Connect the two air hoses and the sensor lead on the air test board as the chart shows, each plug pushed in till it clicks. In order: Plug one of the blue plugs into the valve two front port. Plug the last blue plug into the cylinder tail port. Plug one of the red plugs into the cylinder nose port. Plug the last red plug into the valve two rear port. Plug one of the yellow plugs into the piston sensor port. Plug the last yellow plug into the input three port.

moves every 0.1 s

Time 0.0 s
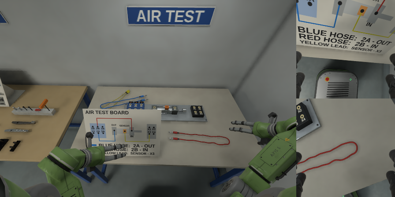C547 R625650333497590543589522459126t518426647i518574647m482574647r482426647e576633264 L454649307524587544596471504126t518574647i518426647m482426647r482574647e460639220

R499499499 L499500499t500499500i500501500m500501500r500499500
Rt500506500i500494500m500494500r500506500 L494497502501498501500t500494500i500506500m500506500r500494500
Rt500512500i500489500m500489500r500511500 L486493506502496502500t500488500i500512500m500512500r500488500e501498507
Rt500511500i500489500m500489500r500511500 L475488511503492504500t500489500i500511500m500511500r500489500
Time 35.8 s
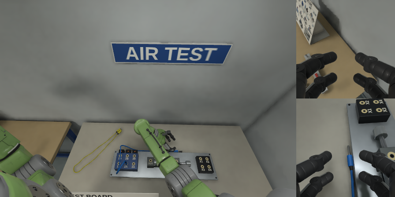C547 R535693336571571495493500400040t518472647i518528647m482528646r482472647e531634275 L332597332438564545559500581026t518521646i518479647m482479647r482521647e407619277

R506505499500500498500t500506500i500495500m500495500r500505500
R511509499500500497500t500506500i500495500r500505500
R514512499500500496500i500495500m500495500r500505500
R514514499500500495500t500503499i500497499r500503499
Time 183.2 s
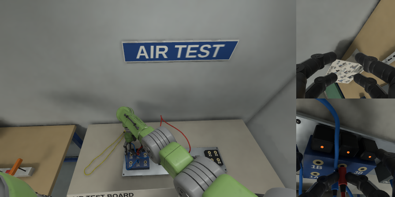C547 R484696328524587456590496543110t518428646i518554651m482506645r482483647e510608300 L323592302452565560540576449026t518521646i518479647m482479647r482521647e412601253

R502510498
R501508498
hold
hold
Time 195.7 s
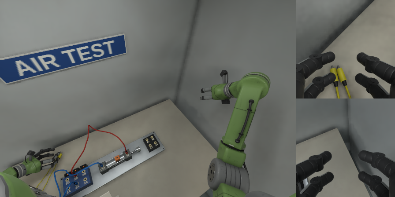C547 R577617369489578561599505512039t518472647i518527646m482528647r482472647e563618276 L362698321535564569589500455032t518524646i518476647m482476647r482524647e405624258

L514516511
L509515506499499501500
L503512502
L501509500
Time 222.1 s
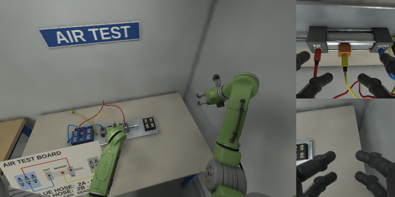C547 R571626365491586550599503514028t518479646i518522646m482522646r482478646e559618274 L449679355476575562405495470100t518556647i518440646m482472647r482528647e450638240

R480526485492499496500t500501500i500499500m500498500r500502500 L501449506502483480500t500485499i500512500
R485520489495499497500t500504499i500495499m500494498r500506498 L498449516502480476500t500486499i500513500
R491514493t500496501i500504502m500505501r500495501 L496450520503480475500t500489500i500512500
R496506496499500500500t500497501m500505501r500495501 L495452521503482476500t500488500i500512500
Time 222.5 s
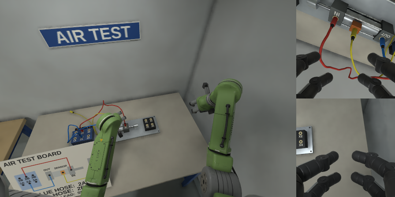C547 R565634360494590543599500515019t518482645i518517645m482516645r482484645e556621271 L449659360484579560419524447066t518538646i518456646m482472647r482528647e452634250

L494452520504483476500t500490500i500512500
L493453519504485477500t500495500i500512500
L491453519505487478500i500502500m500503500r500497500
L487455518505488479500t500493498i500509498m500511497r500489497
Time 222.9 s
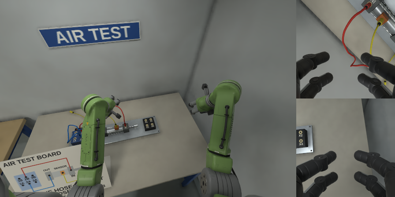C547 R564635359494590542599500515026t518479646i518521647m482521646r482479646e555621270 L446639369497578563445551434046t518530647i518468647m482473647r482527647e450628262

L484458517505489480500t500498500i500504500m500499500r500501500
L479461515505491482500
L474466511506493483500
L464474504506494485500
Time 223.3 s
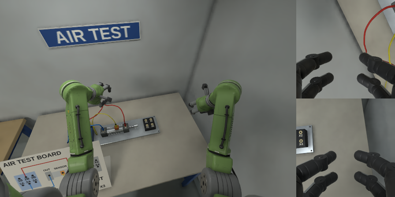C547 R564635359494591542599500515026t518479647i518521647m482521646r482479646e555621270 L438623375509572569471568433039t518527646i518472646m482473646r482527646e446621270

L457483498506495488500
L457491493505496491500
L462496492504497494500
L472498494503498496500
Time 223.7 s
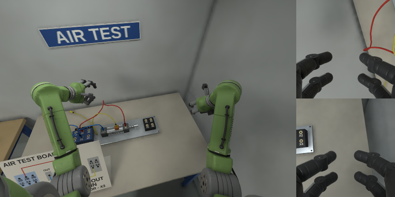C547 R564635359494590542599500515026t518479647i518521647m482521646r482479646e556621270 L422618374515565574485576436040t518528646i518472646m482472647r482528647e440620269

L482500496
L492500497
L498500498500500500500
hold
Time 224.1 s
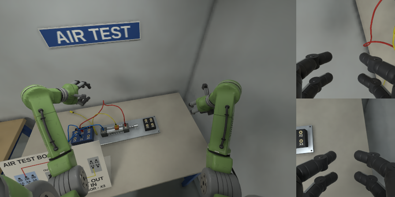C547 R564635359494591542599500515026t518479647i518521647m482521646r482479646e556621270 L417618373515564575487577437040t518528646i518472646m482472647r482528647e438620269

hold
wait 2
L501499499
L502499499
hold
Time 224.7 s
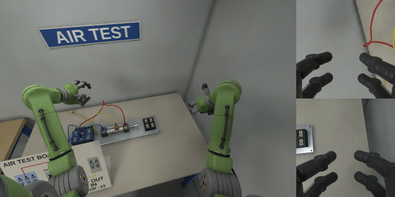C547 R564635359494591542599500515026t518479647i518521647m482521646r482479646e556621270 L417618373515564575487577437040t518528646i518472646m482472647r482528647e438620269

hold
Le497513507
Le497513507
hold
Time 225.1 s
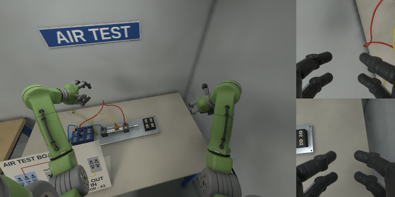C547 R564635359494591542599500515026t518479647i518521647m482521646r482479646e556621270 L417618373515564575487577437040t518528646i518472646m482472647r482528647e437622270

hold
B501500502
B504502510
B510505521
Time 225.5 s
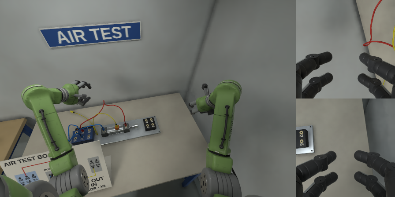C547 R564635359494590542599500515026t518479647i518521647m482521646r482479646e555621270 L417618373515564575487577437040t518528646i518472646m482472647r482528647e437622271

B515508533
B520510543
B525512553
B529514562
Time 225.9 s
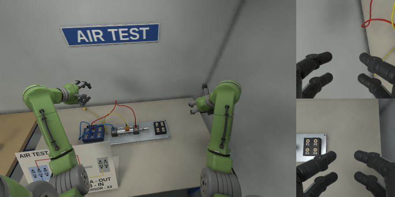C547 R564635360494590542599500515026t518479647i518521647m482521646r482479646e555621271 L417618374515564575487577437040t518528646i518472646m482472647r482528647e437622271

B531517569
B534518575
B535519578
B536520581
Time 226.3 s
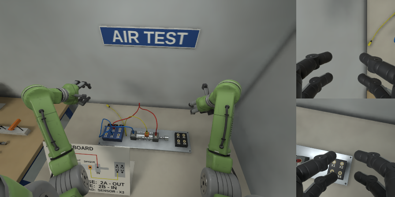C547 R564635359494591542599500515026t518479647i518521647m482521646r482479646e555621270 L417618373515564575487577437040t518528646i518472646m482472647r482528647e437622270

B537521582
B537520581
B535519578
B533518574
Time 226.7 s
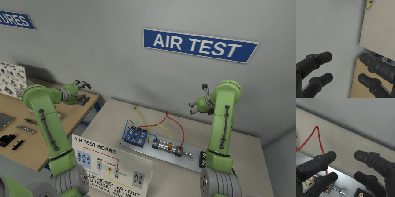C547 R564635359494591542599500515026t518479647i518521647m482521646r482479646e556621269 L417619373515564575487577437040t518528646i518472646m482472647r482528647e437622269

B531516568
B528514561
B524512552
B519510542
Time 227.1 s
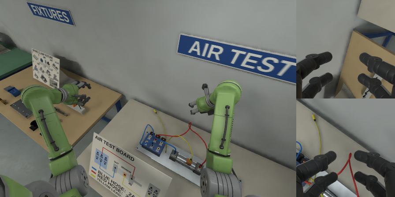C547 R564635359494591542599500515026t518479647i518521647m482521646r482479646e556621269 L417619373516564575487577437040t518528646i518472646m482472647r482528647e438622269

B514507532
B510505521
B505502510
hold
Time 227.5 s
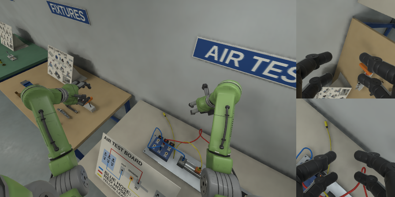C547 R565635359494591542599500514026t518479647i518521647m482521646r482479646e556621269 L417619373516564575487577437040t518528646i518472646m482472647r482528647e438622269

hold
hold
hold
hold
